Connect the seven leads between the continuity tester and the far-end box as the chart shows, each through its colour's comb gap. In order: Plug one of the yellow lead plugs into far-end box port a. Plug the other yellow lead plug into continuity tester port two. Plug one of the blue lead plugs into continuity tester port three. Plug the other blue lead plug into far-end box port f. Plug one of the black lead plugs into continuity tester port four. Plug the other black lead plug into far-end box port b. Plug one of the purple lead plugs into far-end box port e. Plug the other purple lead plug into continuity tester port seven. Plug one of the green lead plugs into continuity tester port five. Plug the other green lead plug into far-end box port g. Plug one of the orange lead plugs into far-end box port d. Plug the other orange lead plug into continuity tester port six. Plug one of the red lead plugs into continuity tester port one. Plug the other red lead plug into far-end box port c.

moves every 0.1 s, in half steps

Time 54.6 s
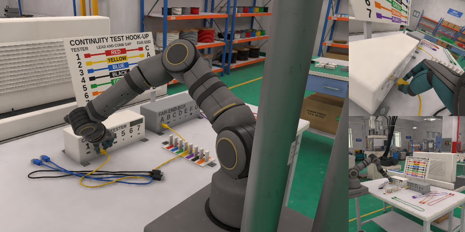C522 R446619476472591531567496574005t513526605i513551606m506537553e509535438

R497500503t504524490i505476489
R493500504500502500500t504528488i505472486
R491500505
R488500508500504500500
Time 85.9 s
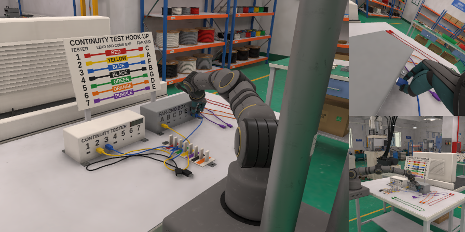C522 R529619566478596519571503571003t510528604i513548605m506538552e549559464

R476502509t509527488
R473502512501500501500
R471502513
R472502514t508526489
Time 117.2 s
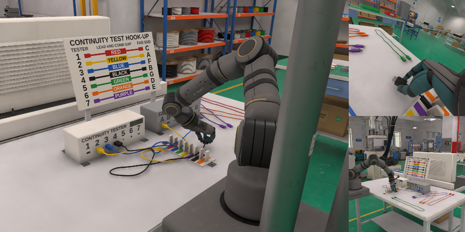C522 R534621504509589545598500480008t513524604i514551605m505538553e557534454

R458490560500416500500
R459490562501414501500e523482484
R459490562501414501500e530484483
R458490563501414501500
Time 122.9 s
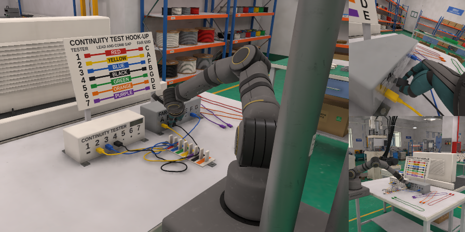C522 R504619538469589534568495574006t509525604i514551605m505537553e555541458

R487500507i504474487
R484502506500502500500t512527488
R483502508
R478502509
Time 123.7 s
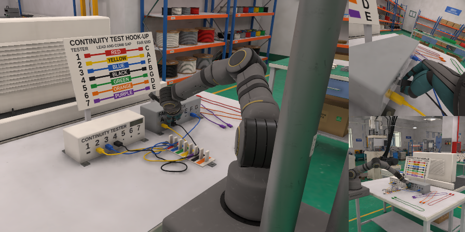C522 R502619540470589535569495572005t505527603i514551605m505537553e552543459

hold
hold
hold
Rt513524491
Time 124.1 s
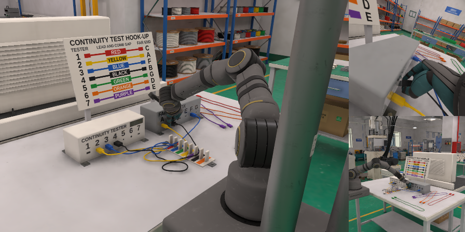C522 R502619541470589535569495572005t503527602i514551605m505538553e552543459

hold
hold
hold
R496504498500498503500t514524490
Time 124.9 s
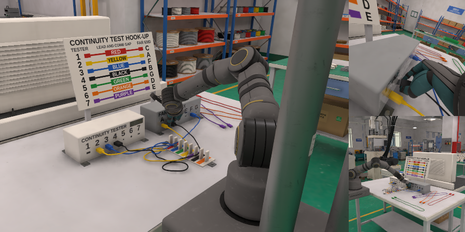C522 R503619540468588534568496574006t508526603i514551605m505537553e554542459

R500500494500502500500t509523491i504477489
R490500498500504500500t506516495i502484494m500501499
R486500499500504500500t503512497i502488496
R484500504t501514496i502487495
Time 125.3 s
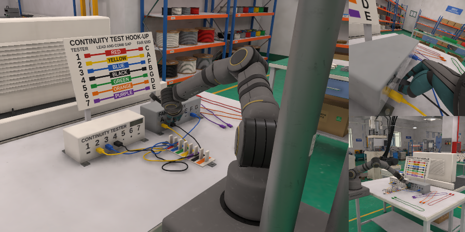C522 R503619539469588535569495572008t511525604i513552605m505538552e553542459

R483500505t502516495i503483494
R481500506t503519494i504480492
R483500508t505521492i504477490
R481502512t507521492i502474488
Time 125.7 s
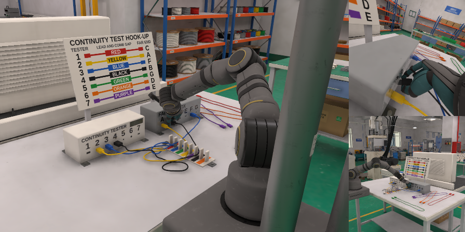C522 R502619540470588535569495572004t505529602i517552606m505538552e552542459

R481504512t510522491i500471485
hold
R487504507t514522491i505472486
hold
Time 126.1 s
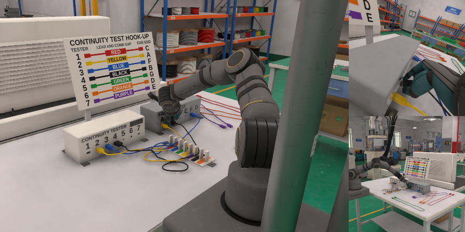C522 R501619541470589535569495572004t502528602i513551605m505538552e551543459

Rt516523491i505473487
hold
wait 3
R490504501t512517495i503481492
R493504498t504505499i501494498
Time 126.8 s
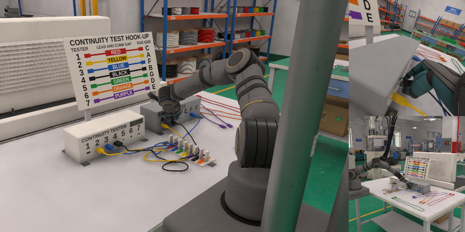C522 R501619541470589535569495572005t502528602i513551605m505538552e551543459

R496504496t500499500i500501500
R499504493t500498500i500501500
R503504494t500498500i500501500
R507502496497500500500t500498500i500501500
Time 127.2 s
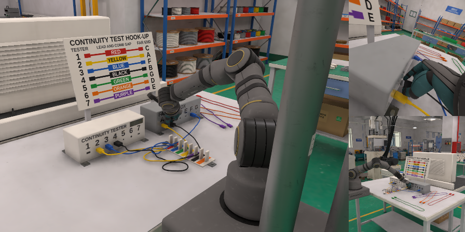C522 R501619540469588535569495572008t502526602i513555606m505538552e552543459

R510502496496500501500t500496500i500502500
R512500495493498501500t500496500
R516500494493498501500t500496500
R517498492493498501500
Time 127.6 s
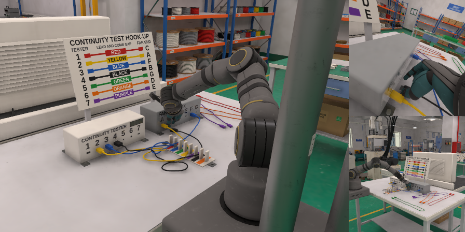C522 R502620539468589533569498573011t502524602i513556606m505538552e553542459

hold
Rt505499502m500499504
R501500499t508500502m500499505
Rt508500502m500498507
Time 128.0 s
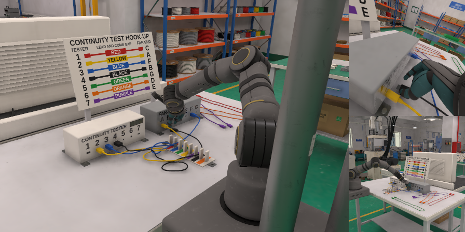C522 R504619538468590530568500573014t506521604i513557606m505537555e555541458

R500500500499500499500t506501501m500500504
Rm500501503
Rm500500502
Rt501500500m500500502
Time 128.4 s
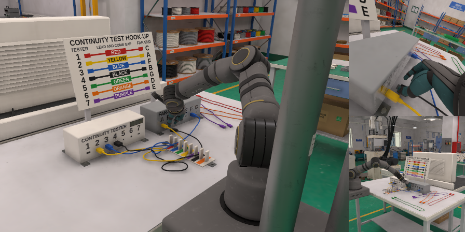C522 R504619538468590530568500573013t512522605i513557606m506537560e555541458

hold
R500500500t501505500i500494500m500500502
hold
Rt501505500i501493500
Rt500505500i501493500
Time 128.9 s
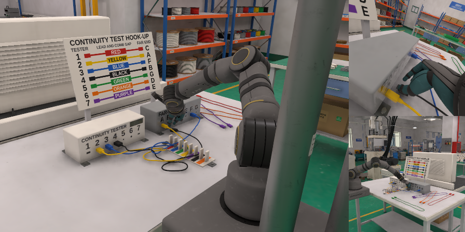C522 R504620538468590530568500573005t513526605i513551606m506537562e555541458

R500500500t500505500i501494500
Rt500505500i501493499
Rt500505500
Rt500505500
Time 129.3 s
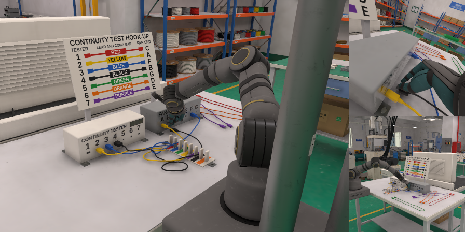C522 R504620538468590530568500573000t513531605i514544605m506537562e555541458

Rt500505500i500498500
Rt500504498i500496499
Rt501511496i502489496m500500498
Rt500505498i501494498m500500497
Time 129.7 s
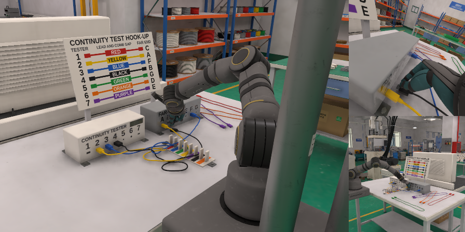C522 R504620538468590530568500573000t513534604i514543605m506537562e555541458

hold
Rm500500497
hold
Rt501504498m500500498
Ri501496498
Ri501496499
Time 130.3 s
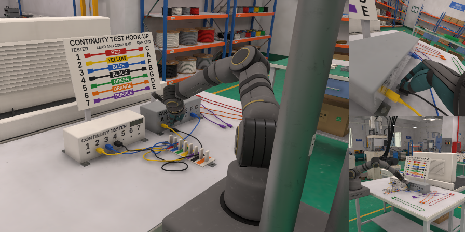C522 R504620538468590530568500573000t513534604i514542605m506537557e555541458

Rt500504499
Rt500502499i500498499
Rt500495500i499506501m500500502
Rt500487500i499514501m500500504
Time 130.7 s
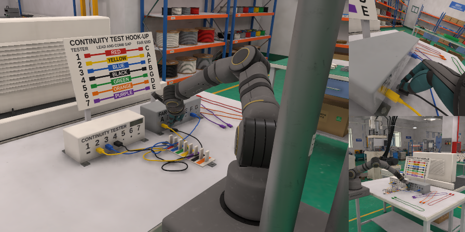C522 R504620538468590530568500573000t512531604i514543606m506537558e555541458

Rt500486500i498519501m500500505
hold
Ri499508499
hold
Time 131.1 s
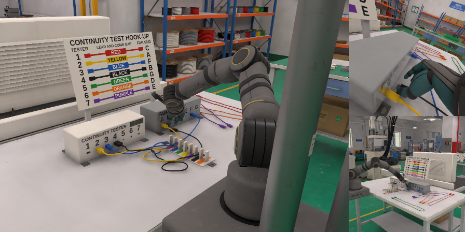C522 R504620538468590530568500573017t512519604i513560606m506537562e555541458

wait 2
Rt500500501
R499494499i500499500
R500484497
R507474493t500501500e516486491
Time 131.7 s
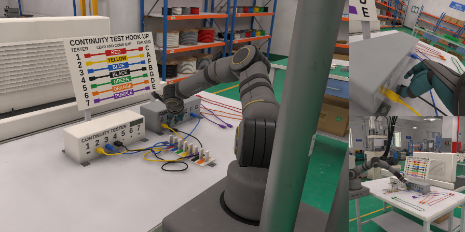C522 R504619538468590530568500573017t512519605i513560606m506537562e555541458

R516466485
R523468481
R522474480
R518484484
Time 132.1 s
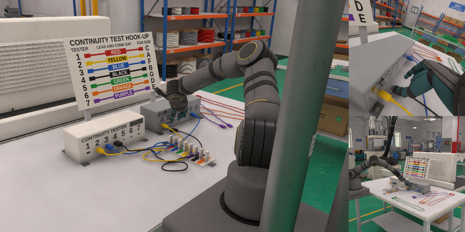C522 R507614535468590530568500573017t512519605i513560606m506537562e558537456

hold
R504496496
hold
hold
R510494491
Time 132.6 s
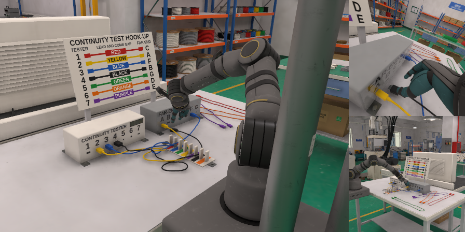C522 R508613534468590530568500573017t513519605i513560606m506537562e559535455

R522486480
R537478466
R546472458
R544476459
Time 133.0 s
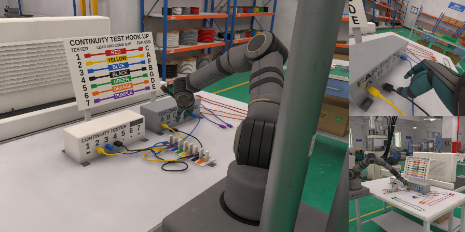C522 R514610530468590530568499573017t512519605i513560606m506537562e562531451

R537480466
R522488480499500501500
hold
hold
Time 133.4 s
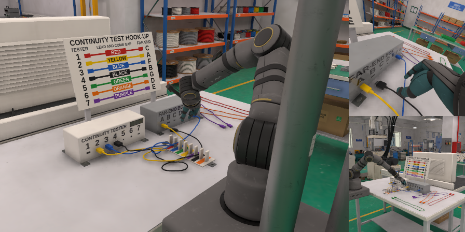C522 R517608526468590530568500573017t512519605i513560606m506537562e565526446

hold
R500500500
hold
R503492497
R506476495e509488486
R519466482
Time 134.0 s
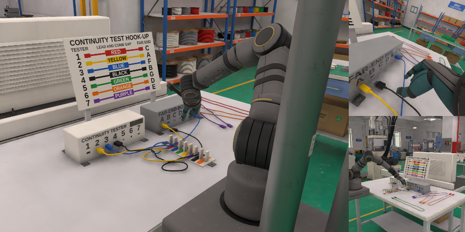C522 R518607526468590530568500573017t512519605i513560606m506537562e565525445

R538470465
R549480455
R549490455
R534496466
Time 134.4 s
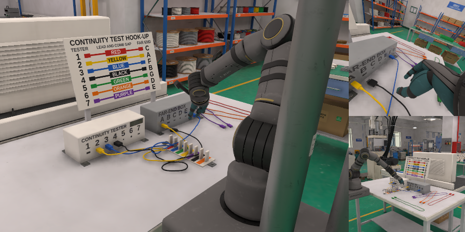C522 R524603520468590530568500573017t512519605i513560606m506537562e568519438

R521500481
hold
hold
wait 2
R490506509501500501500
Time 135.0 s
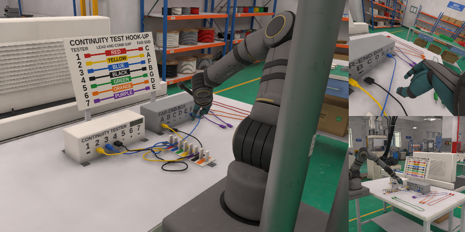C522 R527603517468590530568500573017t513519605i513560606m506537562e568517435

R476514522503500503500
R457526539505498506500e500540554
R442538553508498509500e494556568
R437544558509496510500e488564573
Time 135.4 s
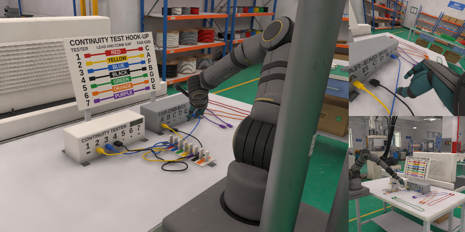C522 R523605521466589531568500574017t512519605i513560606m506537562e568522441

R437544558509496510500e480564567
R447536549510498508500e481554553
R460526536508498506500
R476516522
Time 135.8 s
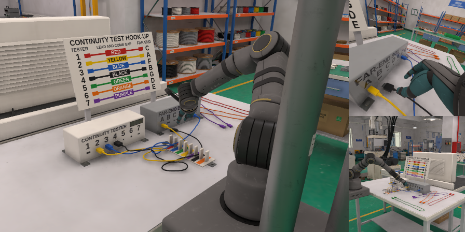C522 R513612530461585535567500575017t512519605i513560606m506537562e565531450

hold
R496502504501500501500
hold
hold
R510494491
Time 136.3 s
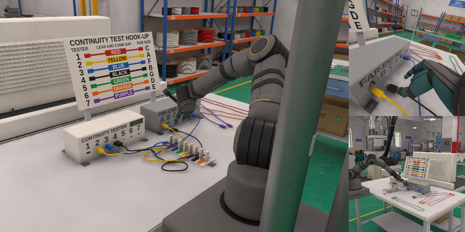C522 R511613532460584536566500575017t512519605i513560606m506537562e565533452

R522488480
R537478466
R547474460
R546474461
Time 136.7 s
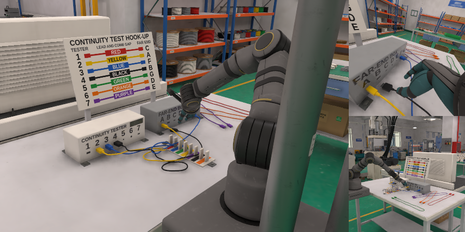C522 R516611528460584536566500575017t512519605i513560606m506537562e567528447

R535480468
R522488480
hold
hold
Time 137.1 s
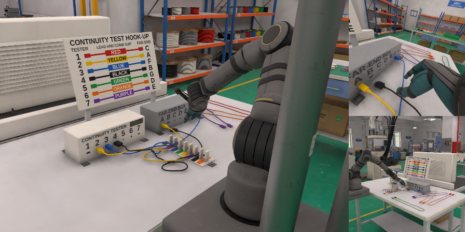C522 R520608524460584536566500575017t512519605i513560606m506537562e569524442

hold
hold
R487500512
R472502526e493522525
R454506542
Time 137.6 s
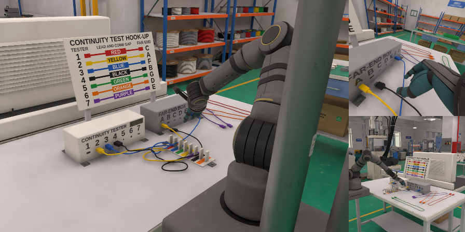C522 R519608525460584536566500575017t512519605i513560606m506537562e569524443

R444514548
R453524540
R469532526
R487526512
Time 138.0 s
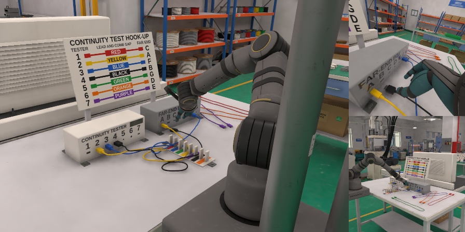C522 R512611531460584535566500575017t512519605i513560606m506537562e565531450

hold
hold
hold
hold
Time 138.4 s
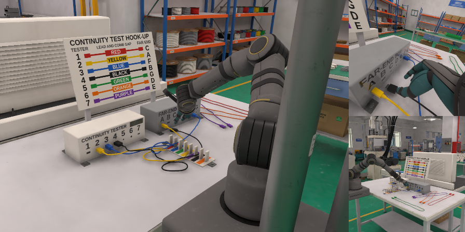C522 R511613532460584536566500575017t512519605i513560606m506537562e564532452

R491514508
R482530516
R472550523
R468562527
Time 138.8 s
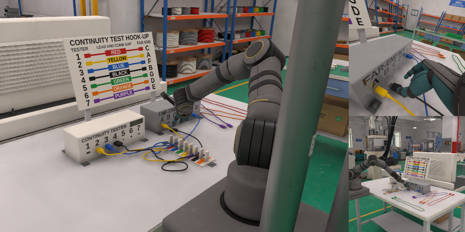C522 R509617534460584536566500575017t512519605i513560606m506537562e563535454

R474560521e482554533
R484552515501498501500
R493534507
Rt500499500
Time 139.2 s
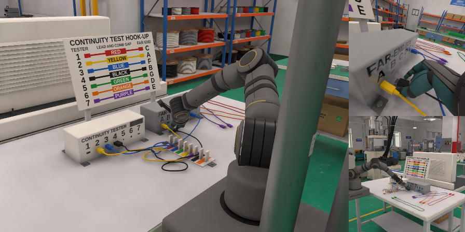C522 R506625536459584536566500575016t513520605i513560606m506537562e560543459

R497508500500500500500
hold
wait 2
Rt500505500i500494500
hold
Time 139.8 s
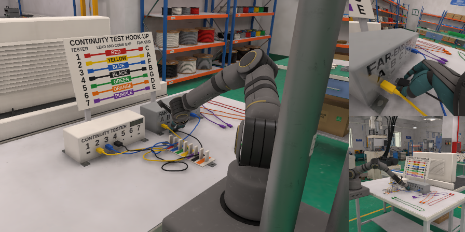C522 R506625536459584536566500575015t513520605i513559606m506537562e560543459

Rt499506500i500493500
Rt499505500i500493500
Rt499505500i500492500
R499504499t500504499i501494498
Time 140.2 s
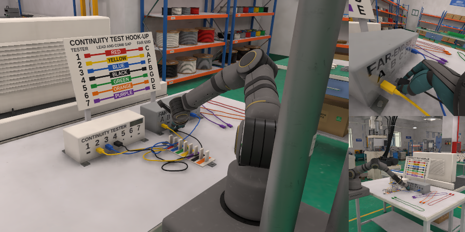C522 R506625537459584536566500575008t513525605i513555607m506537562e560543459

Rt501510497i502488496m500500498
Rt501516494i503482493m500500497
Rt501517494i503482493
Rt501518494i503481493m500500497
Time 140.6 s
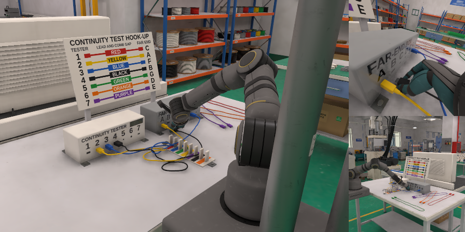C522 R506626536459584536566500575007t514526605i514553606m506537560e560543459

hold
Rm500500497
hold
hold
R499488501m500500498
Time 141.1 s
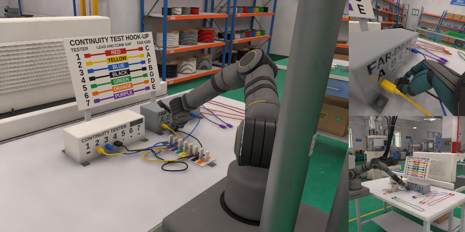C522 R506626536459584536566500575006t514526605i515553606m506537556e560543459

R500470500
R500446500
R504430496501502501500t502513496i500487496m500500498
R516430485503504503500t502509497i499491497
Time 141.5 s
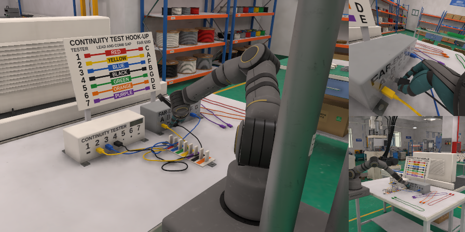C522 R506619536459584536566500575007t513526605i515553606m506537555e561539457

R530442473505508506500m500501498
R538468465508510506500e531462469
R538494465510512508500t501509498
R521520481508510506500t501511497i502489497
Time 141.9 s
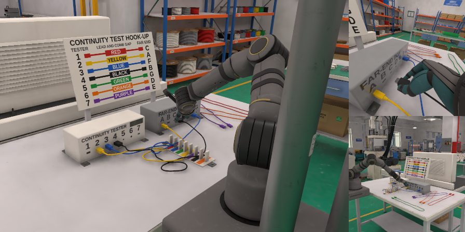C522 R511613531458581542570499571008t514525605i513553606m506538553e564533452

R500536500t500509498i501491498
R485540514
R481534518
R487522512
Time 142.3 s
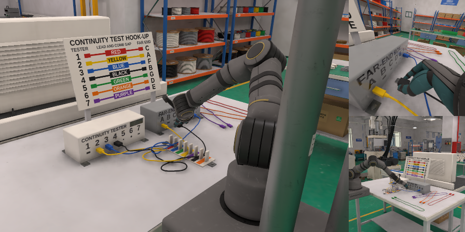C522 R510618533458580544571499570008t513526605i513553606m506538553e564536455

hold
hold
hold
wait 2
R491498508501498499500
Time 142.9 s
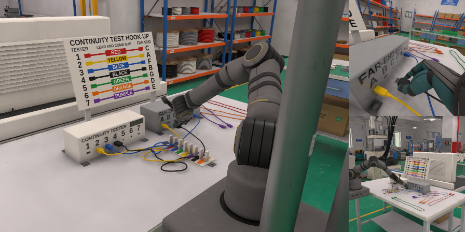C522 R509619533458580544571499570008t513526605i513554606m506538553e563538456

R484496515501496499500
R475496523503492497500
R473496524503492497500
R476498522503492497500
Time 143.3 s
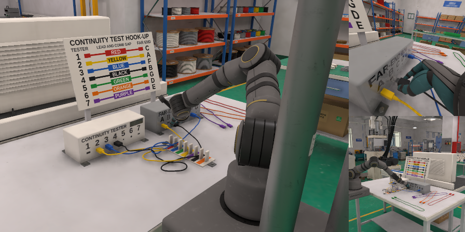C522 R506619536458580543569498572008t513526605i513554606m506538553e561539457

R482498516
R487500512
R490498509
hold
